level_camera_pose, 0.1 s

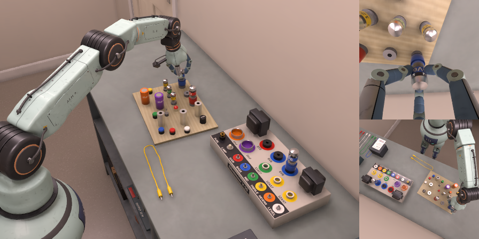R -30 872 1295, 16 96 21, -2 -21 98, 24, tips 0 -21 145, 17 10 146, -16 10 145. Base. Camera 951, -3 66 75, 100 4 0
R492718574516596521498479598024t500500500i500500500m500500500 B500500500

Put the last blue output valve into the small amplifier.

R493710573516596521498479598009t500509497i489494495m510494495
